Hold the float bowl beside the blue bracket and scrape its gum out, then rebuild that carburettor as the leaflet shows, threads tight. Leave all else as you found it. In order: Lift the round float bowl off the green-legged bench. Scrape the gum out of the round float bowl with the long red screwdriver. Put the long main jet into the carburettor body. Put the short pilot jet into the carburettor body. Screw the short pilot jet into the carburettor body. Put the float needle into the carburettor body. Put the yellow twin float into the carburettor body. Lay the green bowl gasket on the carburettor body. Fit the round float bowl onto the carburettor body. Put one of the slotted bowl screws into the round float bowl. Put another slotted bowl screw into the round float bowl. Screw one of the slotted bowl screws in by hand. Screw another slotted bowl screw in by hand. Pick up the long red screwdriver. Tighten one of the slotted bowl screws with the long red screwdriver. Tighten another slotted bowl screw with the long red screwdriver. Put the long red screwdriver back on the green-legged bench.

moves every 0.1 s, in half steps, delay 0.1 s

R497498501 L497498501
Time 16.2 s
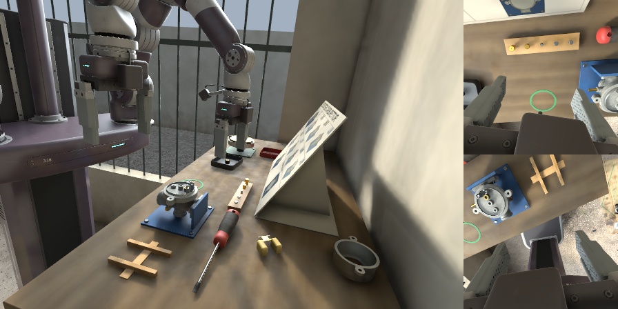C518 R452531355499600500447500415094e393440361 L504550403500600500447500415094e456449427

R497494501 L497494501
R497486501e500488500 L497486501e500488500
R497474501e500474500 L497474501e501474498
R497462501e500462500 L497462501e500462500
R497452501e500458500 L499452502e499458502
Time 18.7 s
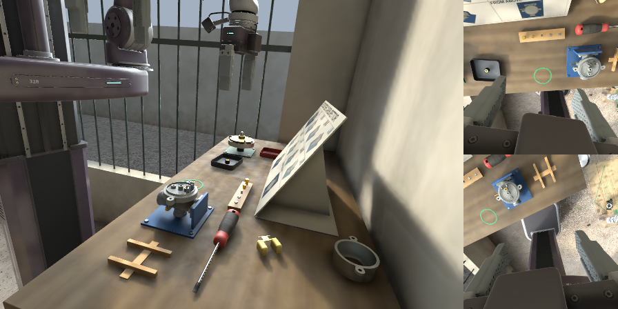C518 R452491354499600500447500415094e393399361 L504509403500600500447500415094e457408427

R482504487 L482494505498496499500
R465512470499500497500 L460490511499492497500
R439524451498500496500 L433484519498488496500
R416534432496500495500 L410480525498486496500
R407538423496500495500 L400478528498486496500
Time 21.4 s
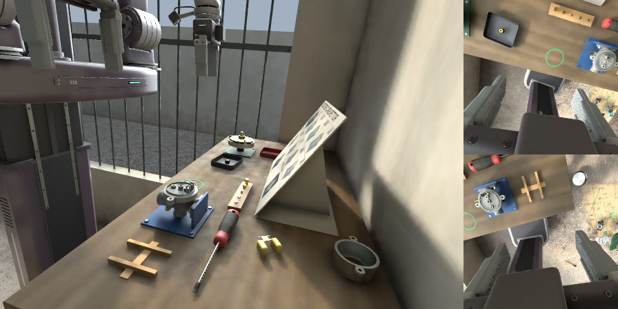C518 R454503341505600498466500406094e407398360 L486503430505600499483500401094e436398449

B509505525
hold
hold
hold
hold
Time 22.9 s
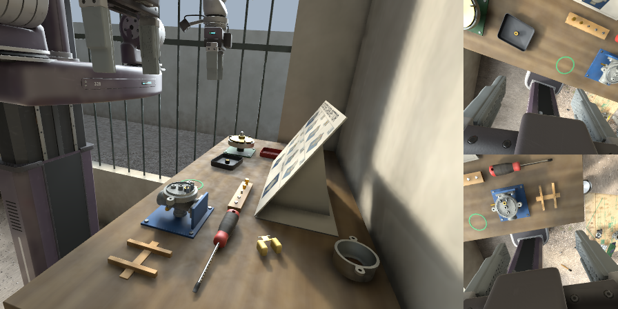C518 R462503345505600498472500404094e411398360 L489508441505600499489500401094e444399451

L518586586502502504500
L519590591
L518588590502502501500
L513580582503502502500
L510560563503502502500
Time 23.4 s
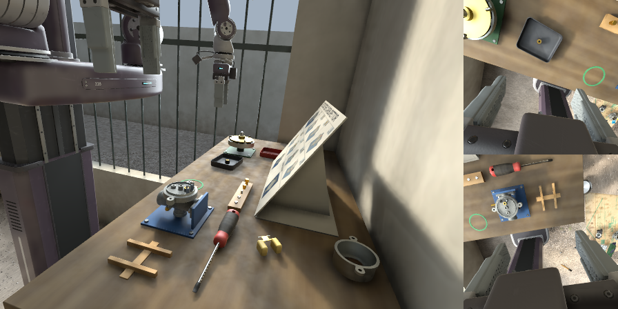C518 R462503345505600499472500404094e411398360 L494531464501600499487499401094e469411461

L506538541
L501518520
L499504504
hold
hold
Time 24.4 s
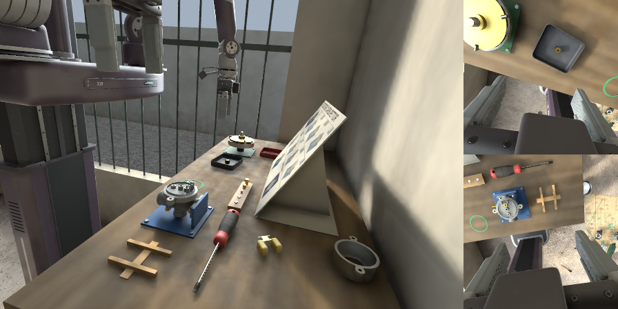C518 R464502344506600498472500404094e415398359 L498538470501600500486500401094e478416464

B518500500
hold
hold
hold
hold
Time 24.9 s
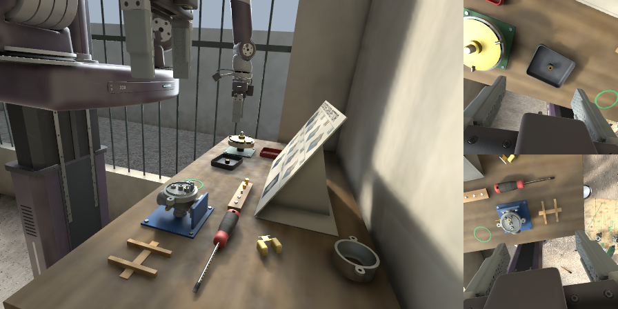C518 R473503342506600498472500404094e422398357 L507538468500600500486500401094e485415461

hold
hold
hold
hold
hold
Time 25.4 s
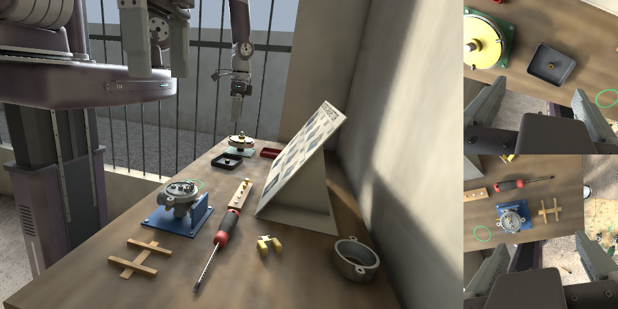C518 R475503341505600498472500404094e423398356 L508539467500600500486500401094e486416461

R508508498501508498500
R531520497502520497500
R555536494507538493500e566510482
R572550494511558491500
R585560493514574490500
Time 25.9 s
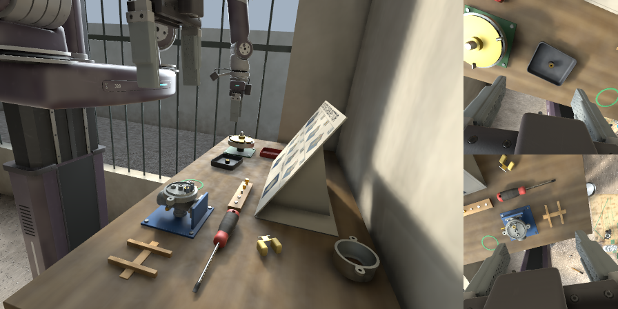C518 R482509341508600501453505412094e437401353 L508539467500600500486500401094e486416461

R593564492518582488500
R595566493521586488500
R598566492524588490500
R598566492525588493500
R598564492526586494500
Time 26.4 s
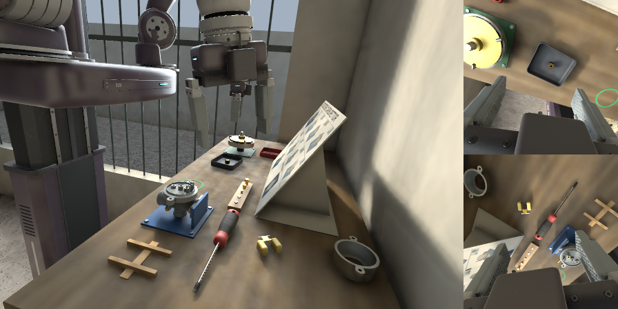C518 R509527339519598508406520474094e463416345 L508539467500600500486500401094e486416461

R597564494529584493500
R598564492531586494500
R598564492533586498500
R598564492534582500500
R597564494534574500500
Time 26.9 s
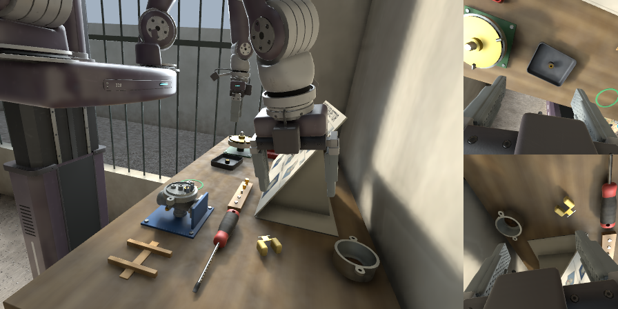C518 R533543337528595515414518547094e478433340 L508539467500600500486500401094e486416461

R592560493530564499500
R577554495521544498500
R559546499513526499500
R538532502507512497500
R518516503502504497500
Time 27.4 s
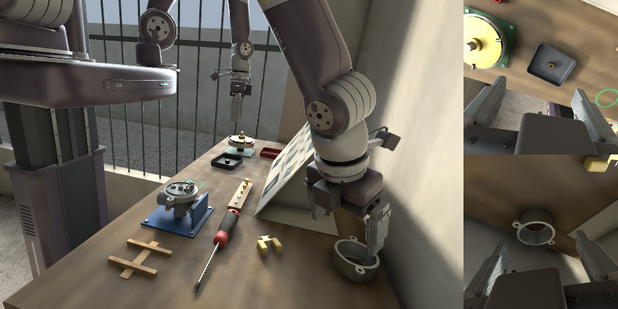C518 R556561336535591521449500586094e490459337 L508539467500600500486500401094e486415461

R507506500
hold
hold
hold
R506512502 Le492504497
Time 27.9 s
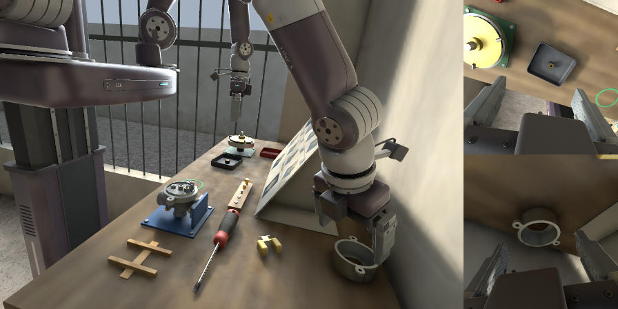C518 R558563336536591521449500586094e491461337 L508539467500600500486500401094e486415461

R515526506
R519536508
R520538509
R517536507
R513530506
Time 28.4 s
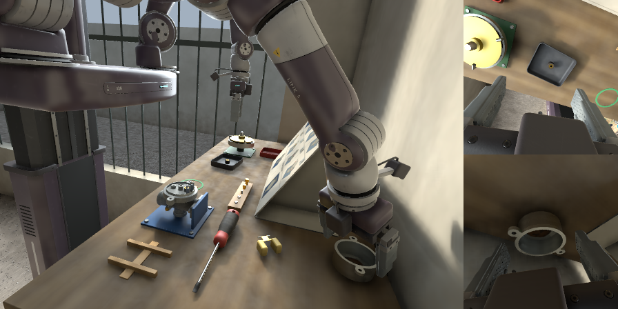C518 R563572338536591521449500586094e493473339 L508539467500600500486500401094e485416461

R507522507
R504514505
R502506501
hold
hold
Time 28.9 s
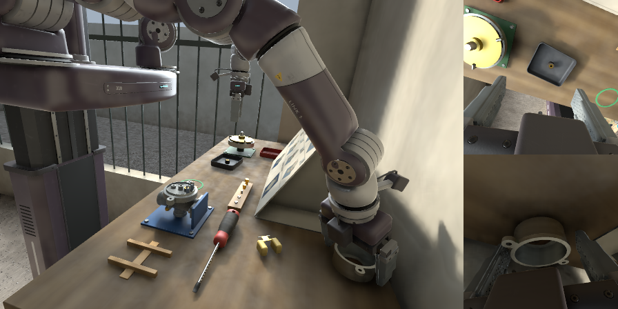C518 R565576339536591521449500586094e493479339 L508539467500600500486500401094e485416461

hold
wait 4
R496496499500500500460
R496496499500500500460
R498498499501500498460
hold
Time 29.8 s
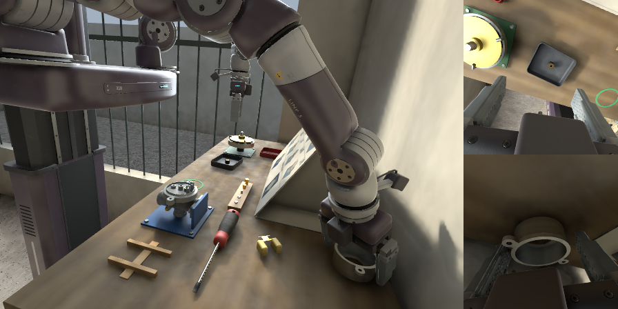C518 R565576339537591522449500586094e493478339 L508539467500600500486500401094e485416461

hold
R497498501500500500460
R497498501500500500490
R497498501500500500490
R497498501500500500490
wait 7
R498488499 L503498495501498496496
R497476501 L510498492502494490500
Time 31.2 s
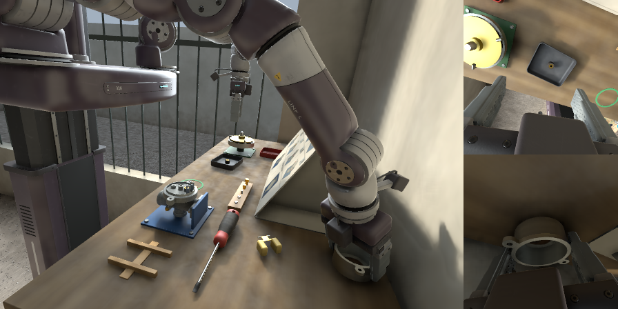C518 R565576339537590522449500586074e493478339 L508539467501600500486500401094e485416461

R496456499498496499500 L518498488503488482500
R494438501497490498500 L523498484504484473500
R489426505496486495500 L526496484503480468500e491500484
R487424508496482495500 L528496481500478466500e494504484
R486420510495480494500 L532496476495476462500e500510483
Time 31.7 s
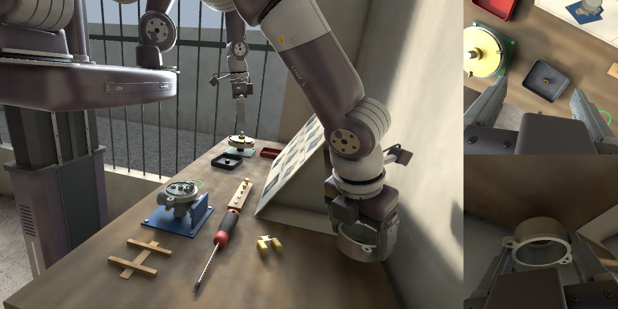C518 R564561339538590522443504582074e492462340 L514539464522597504501504400090e483416457

R484398513491470492500 L542494471487470452500e506520485
R479376517487456486500 L552492463479464439500
R475364519483444483500 L552490456466466433500
R474360521480438479500 L549486451455472432500
R474364521480436479500 L539486447444482437500
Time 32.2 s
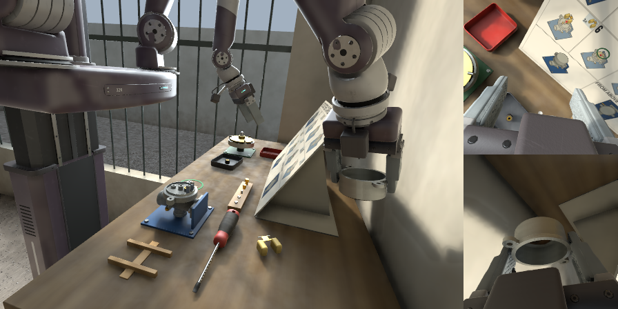C518 R559531344540588526418522553074e481436342 L527537454566575500527477407090e488427454

R476362520480436476500 L533486442436492441500
R476362520478436475500 L521486439430504447500
R475364522478434475500 L508484435427516451500
R475362522478434472500 L498484433425528460500
R472364522478436472500 L487486430425538468500
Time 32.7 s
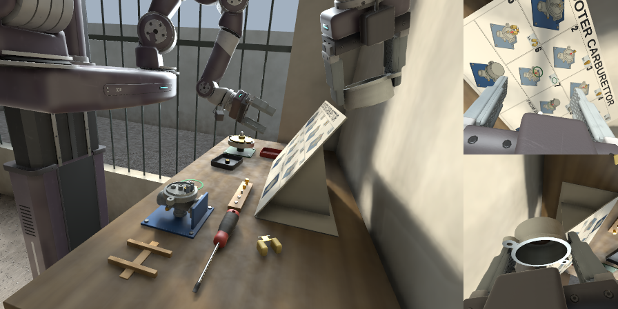C518 R552494349543584533412547493074e465416346 L535534437591525467501418443090e497456461

R466376528476436471500 L474486433429546475500
R455392537476432468500 L463486438433556480500
R432424553477428467500 L454488446441564486500
R411456565478426468500 L449490455451568490500
R395478578480424466500 L439492462462572495500
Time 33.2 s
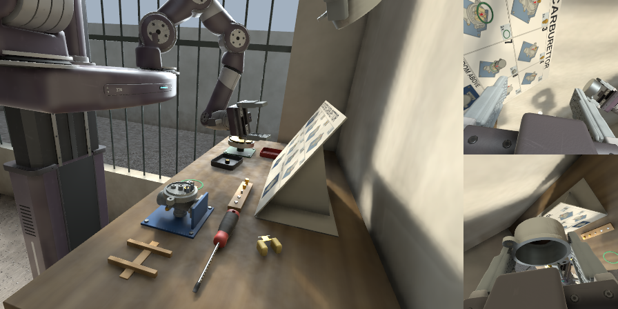C518 R539468360544579542453560435074e447404352 L527530421564476427474404508090e500478467

R389494583478422465500e421466526 L431496469471574499500
R391510580479420464500 L427498476482576502500
R401526572482420463500 L426500480493574503500
R420558559484422460500 L433502485502566504500
R435588545485426458500 L440502488508558503500
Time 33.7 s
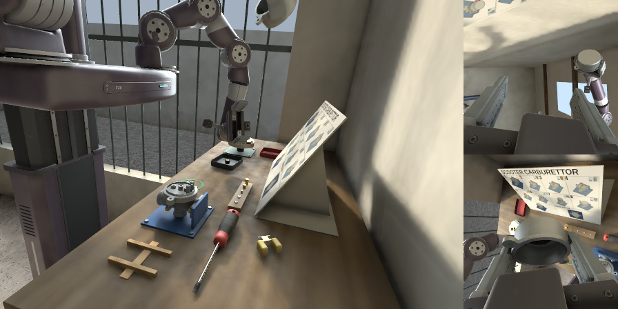C518 R512471381535575556530548418074e431400357 L508529414507460408494408539090e504484467

R446610536485432458500e534518497 L451504490512546501500
R454622531485438458500e557526496 L460504494511536498500
R455626530489444460500 L471502497508526498500
R453626529492448465500 L480500498506516499500
R455622527493456471500 L487500498
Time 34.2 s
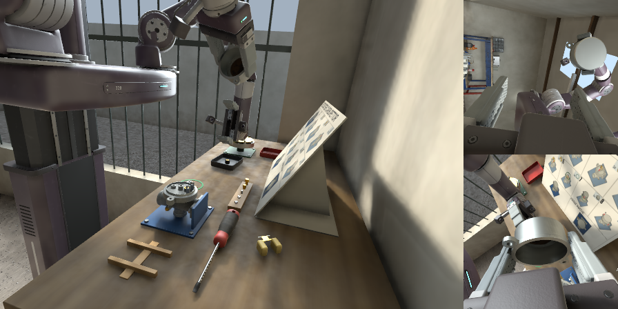C518 R500503391527570566585516449074e446409356 L498530412475468409508405531090e505481464

R457610524496466478500
R466584518496476485500
R476556513497484491500
R487524505
R493506500
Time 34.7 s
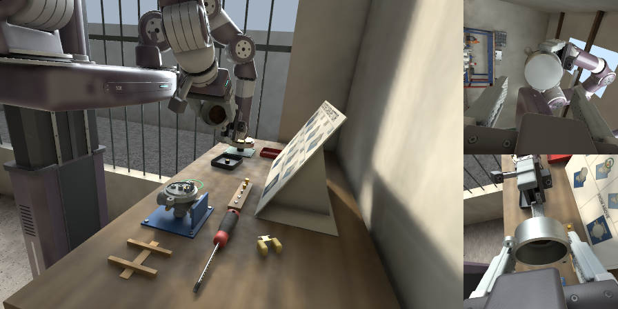C518 R492526397520568570596500472074e456422357 L497530412474468409508405530090e505481464

R497498498500498500500
R498498499
hold
hold
hold
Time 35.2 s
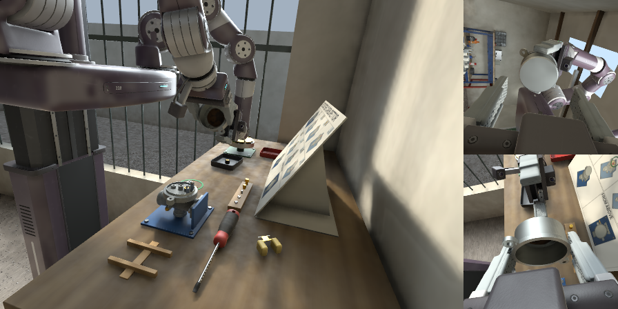C518 R492526396520568570596500473074e457422357 L497530412474468409508405531090e505481464

L493494483502500501500
L487490466
L483486454
L482484449
L484484450
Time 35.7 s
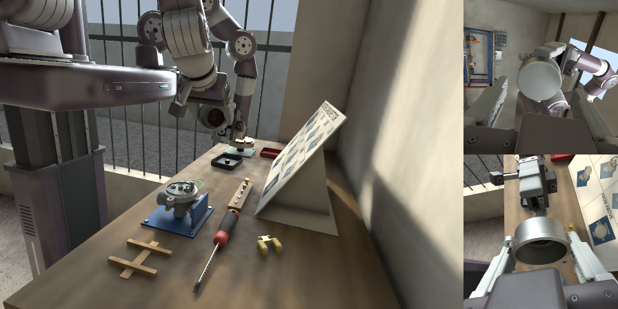C518 R492526396520568570596500473074e457422357 L494528403474469409509405530090e506478456

L485486458
L489490470
L493492483
L496496492
hold
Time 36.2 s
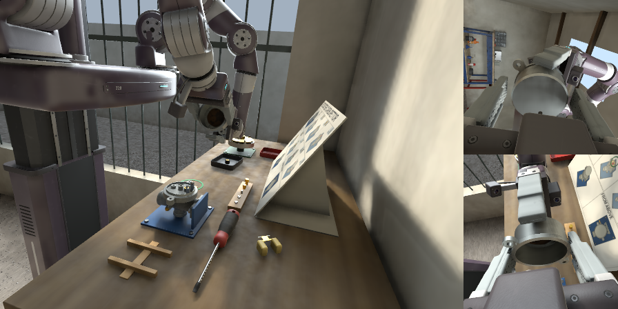C518 R492526396520568570596500473074e456422357 L492525396474469409509405530090e506475449

L498498499
hold
L497498501500500500460
L497500501500500500460
L498500499500500500460
L498498499500500500490
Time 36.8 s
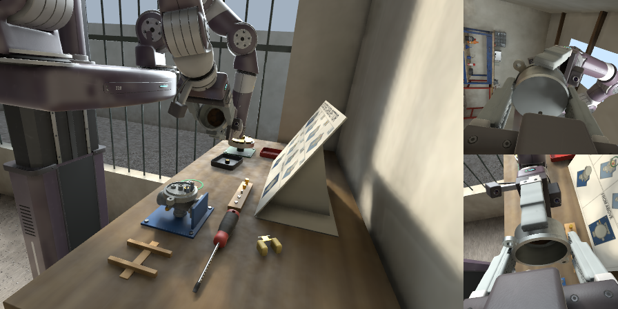C518 R492526396520568570596500473074e456422357 L492525396474469409509405530070e506476449

L498498499500500500490
L497498501500500500490
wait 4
R498500499500500500516
hold
R497498501
hold
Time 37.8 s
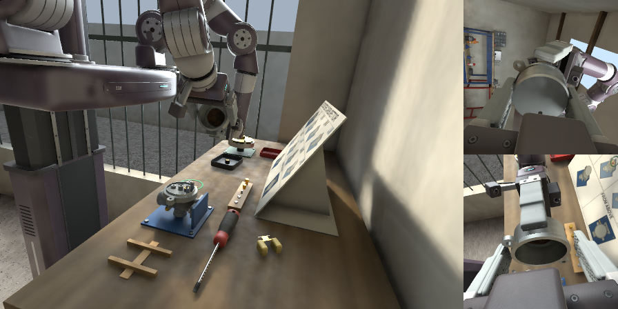C518 R492526396520568570596500473090e457422357 L492525396474469409509405530070e506476449

R497496498
R496496495
R496492492
R495488489
R495486487499506502500
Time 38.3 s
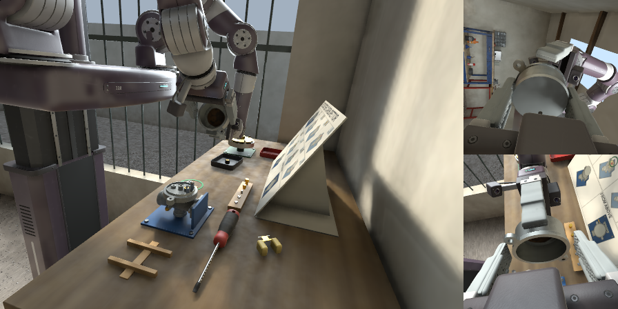C518 R492525395520568570596500473090e455421356 L492525396474469409509405530070e506476449

R495484482497514508500
R495482475496524519500
R493482468493534531500
R494486459489548544500
R498490450486562556500
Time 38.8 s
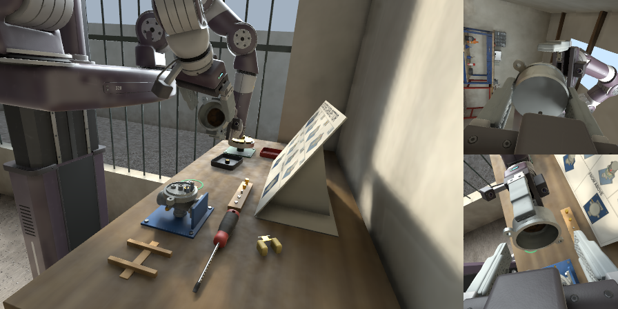C518 R491521388521575562586515452090e451416355 L492525396474469409509405530070e506476449

R502494441484574562500
R505498433481582562500 L498498499
R506500429479586561500
R506502424476588559500
R506504421474590555500
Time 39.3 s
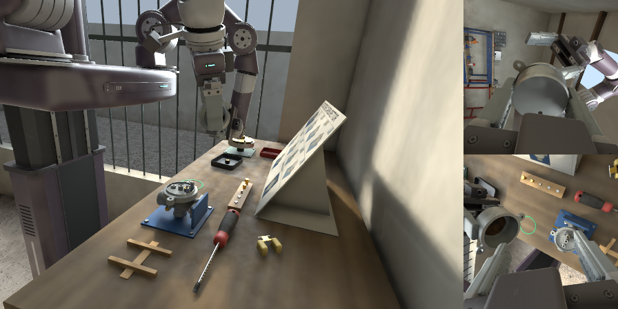C518 R492520369506594535506534406090e453407354 L492525396474469409509405530070e506475449

R504504420469590552500
R505506423465586546500
R504512425459582542500
R502520431456578532500
R504528435450574523500
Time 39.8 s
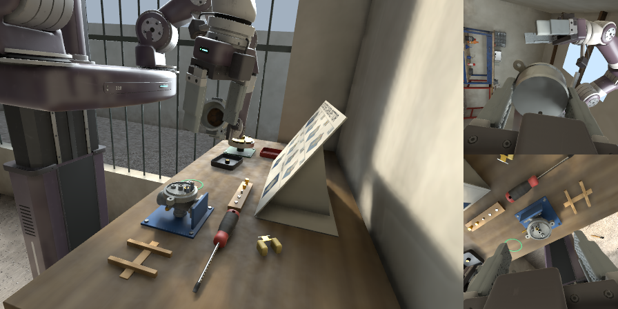C518 R493523348482598506428491431090e463412352 L492525396474469409509405530070e506475449

R503536439444570510500
R504546445441568498500
R506552453441564483500
R506552460446560472500
R506546467452554467500
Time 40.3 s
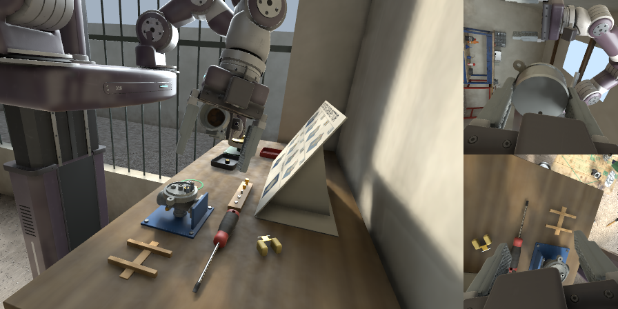C518 R495535334479593470403477498090e474422355 L492525396474469409509405530070e506475449

R505538472463546469500
R502530480474534475500
R500520486484522481500
R501510491491510489500
R499504497
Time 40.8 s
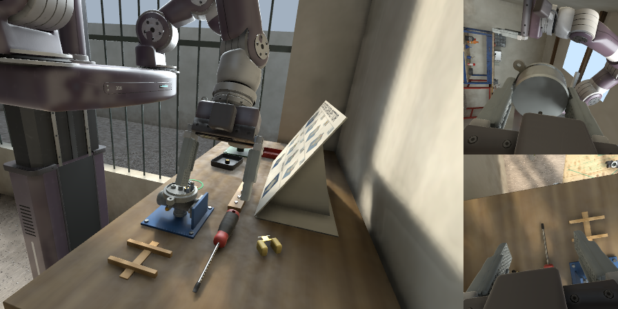C518 R496542328486588454404499528090e478428357 L492525396474469409509405530070e506475449

R497500501498500499500
hold
hold
B496500500
B484500499
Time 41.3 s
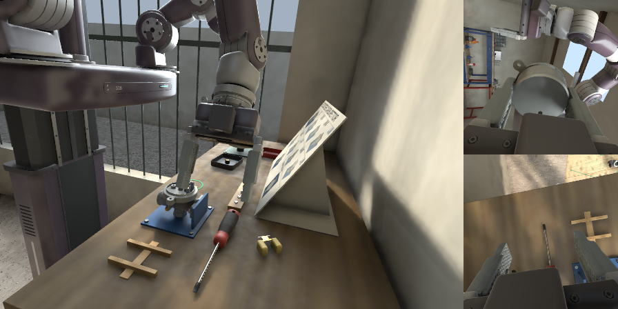C518 R496543329486587454404500528090e477429357 L492525396474469409509405530070e505475449

B472501499
B467501499
B473501499
hold
hold
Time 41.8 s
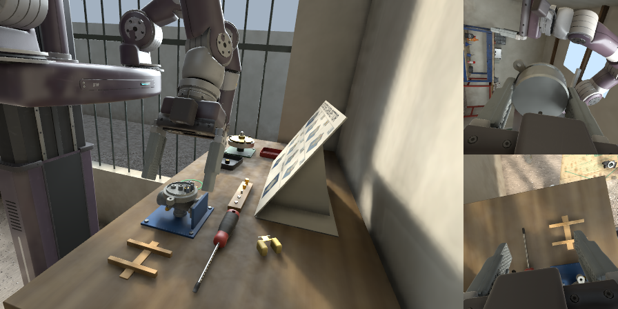C518 R481541333487587453404501529090e465429361 L476524401473469409508405530070e493475453

L519506494502500501500
L511502495
hold
hold
hold
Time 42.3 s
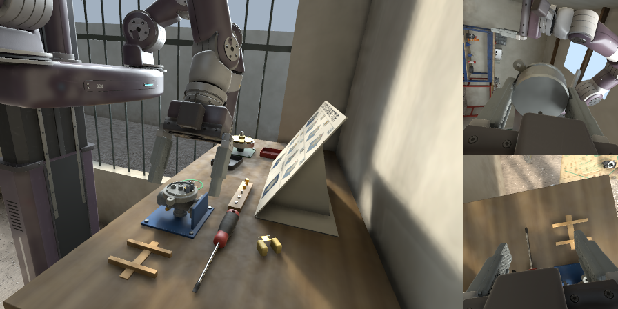C518 R483542332486587454404500529090e465428361 L479525400474469409509405530070e494475453

hold
hold
hold
R515504506500500500460
R534508514500500500460
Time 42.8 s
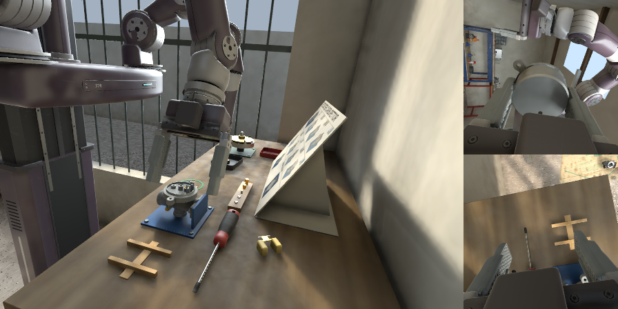C518 R484543332486588454404500529090e465429361 L480525399474469409509405529070e494475453

R562518526500500500464
R585530539
R587540558
R576548577
R550550593
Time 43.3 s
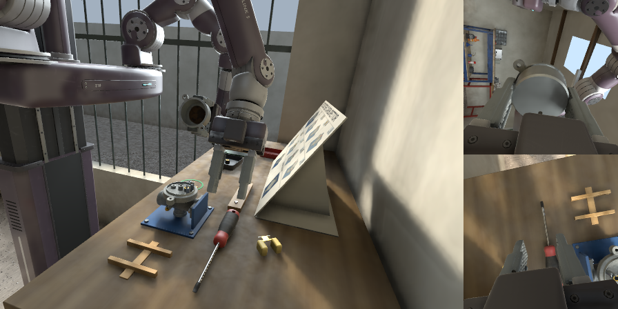C518 R506552346485587454404499529043e476445370 L480525399474469409509405529070e494475453

R522550598
R495548584
R479542561
R480532535
R486520513
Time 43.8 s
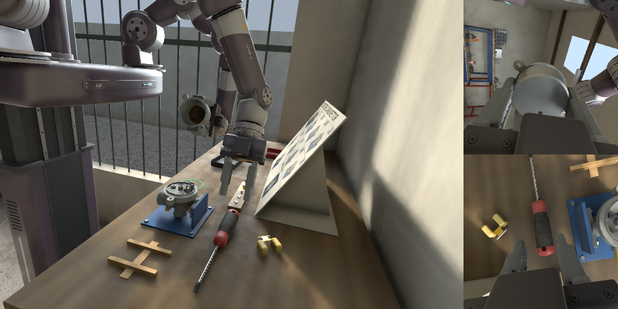C518 R506564365486587453404500529043e477457383 L479525400474469409509405530070e494475453

R493510500
hold
hold
hold
R497510491
R495524482
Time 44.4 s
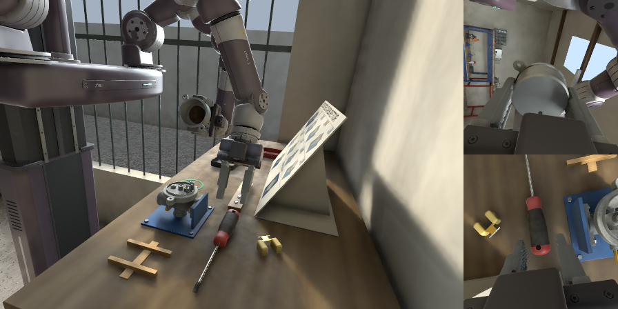C518 R506566365486588454404500529043e477458383 L480525400474469409509405530070e494475453

R495534475
R498538472499500497500
R494536477
R494528481
R494520488
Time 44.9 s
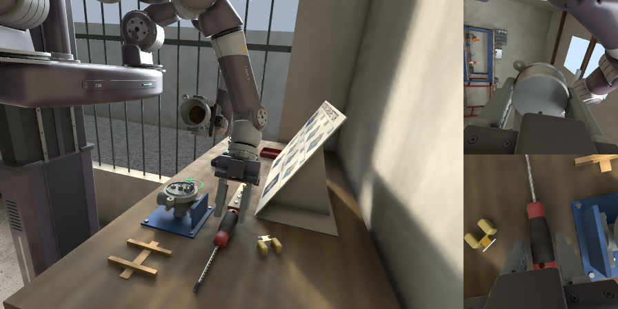C518 R505575359486587453404500529043e480466379 L480525400474469409509405529070e494475453

R494512491
R496504495
hold
hold
R498500499500500500460
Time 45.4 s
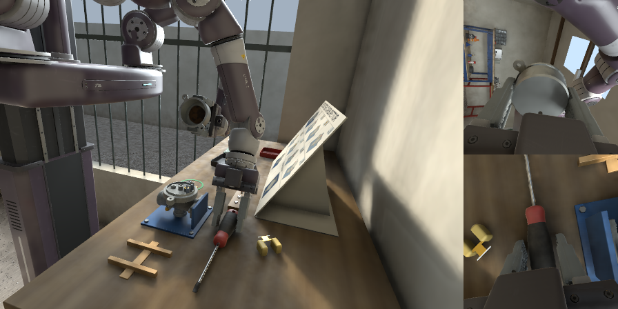C518 R505578357487587453404501529043e480467379 L480525400474469409509405530070e494475453

R498500499500500500460
R498498499500500500467
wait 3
R498492499
R497482501
R497470501
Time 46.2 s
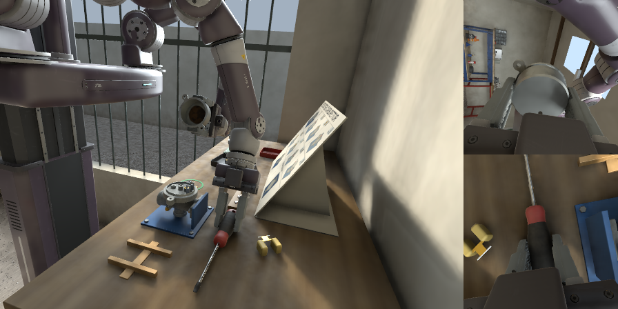C518 R505577357487587453404500529033e480466379 L480525400474469409509405530070e494475453

R500460500
R505450503503494502500
R513444509507488507500
R523440516511476512500
R527434521516464519500
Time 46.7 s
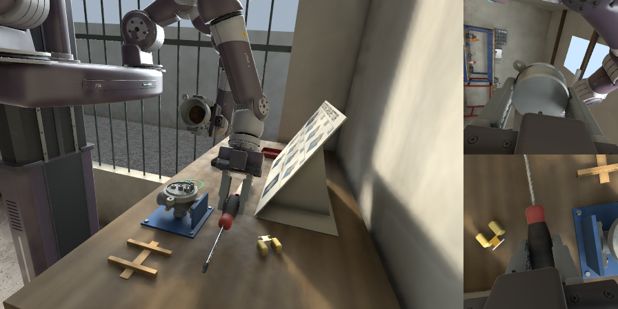C518 R507565359487589456402496522033e478455378 L480525400474469409509405530070e494475453

R519426518521450522500
R507416515526438525500
R480404511529428525500
R453398509530422523500
R424394504530416521500
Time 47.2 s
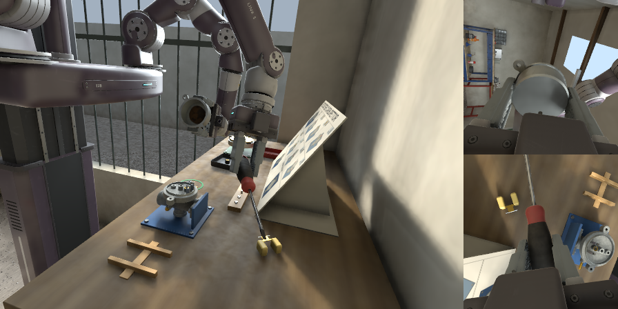C518 R509545364488594469407479471033e472438375 L480525400474469409509405530070e494475453

R406394498529412518500
R404400487527410514500
R411406474525410510500
R421420462524408507500
R429434455524408504500
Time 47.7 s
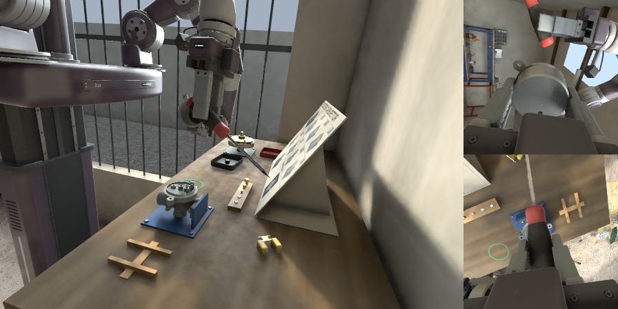C518 R485516361495599490472489405033e440406364 L479525400474469409509405530070e494475453

R435454450522410500500
R439472448518412495500
R442486450517416490500
R446496458516418487500
R456502472513422485500
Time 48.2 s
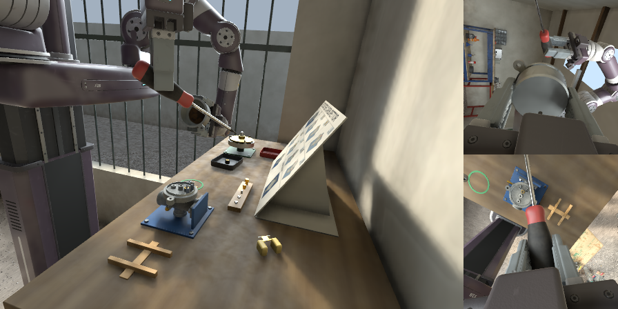C518 R469508349501600509552507415033e423399356 L480525399474469409509405529070e494475453

R463504487513426482500
R472504502510436482500
R481502516506448485500
R499502526505456489500
R512504528503464492500
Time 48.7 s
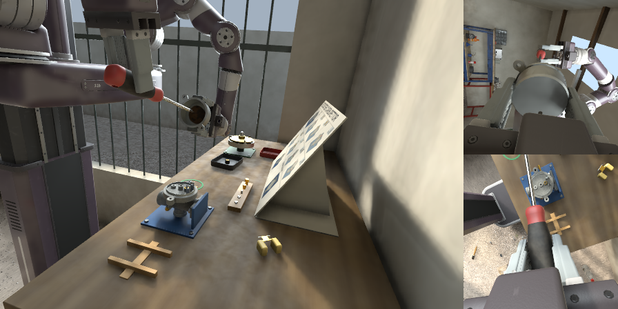C518 R462509349507597521592502460033e419399355 L479525399474469409509405529070e494475453

R512504521502480497500
R506504516
R502502508501500498500
hold
hold
